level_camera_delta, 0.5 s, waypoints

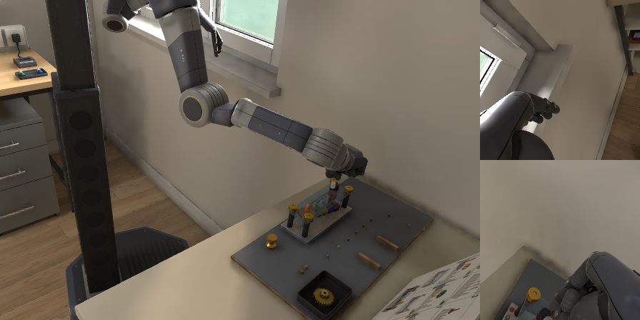R 296 550 841, 15 95 27, 68 -30 67, 0, tips 21 44 80, 18 47 124, 6 43 74, -10 40 66, -23 39 60. L -106 418 1398, -17 98 -1, -98 -17 -7, 96, tips 15 12 123, 21 -106 124, 4 -106 125, -13 -107 122, -28 -104 102. Base. Camera 671, 4 53 85, 100 -8 0

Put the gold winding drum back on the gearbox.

R501476501469499517500t501500501i500500500m500500500r500500500l500500501 L500500500 B500500500
